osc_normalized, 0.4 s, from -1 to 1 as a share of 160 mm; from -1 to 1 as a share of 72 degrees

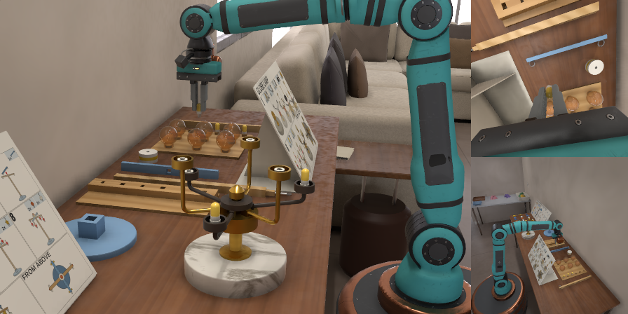R 687 176 183, 0 -1 -100, 98 21 0, 13. Base. Camera -48 1437 537, 42 -85 -32, -89 -45 2

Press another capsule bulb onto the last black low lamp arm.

[-0.274, 0.537, 0.063, 0.000, 0.000, 0.000, 1.00, 0.000, 0.000, 0.000]
